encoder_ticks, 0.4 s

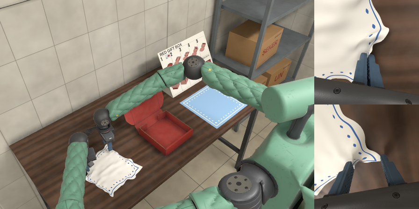R joints 99 -7 -117 68 -71 67 -10, 807 288 26, 0 0 -100, 98 -19 0, 51. L joints 75 64 -84 100 81 -84 17, 765 451 13, 0 1 -100, 34 94 1, 2. Torso joints 608. Base. Camera -81 777 1214, 53 -51 -68, -70 -72 0
3169,1966,716,2822,1244,2814,1935,51,2900,2772,1093,3187,2973,1094,2242,2,608,0,0,2048

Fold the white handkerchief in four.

3158,1972,735,2816,1227,2830,1737,46,2900,2771,1092,3187,2973,1095,2242,0,608,0,0,2048
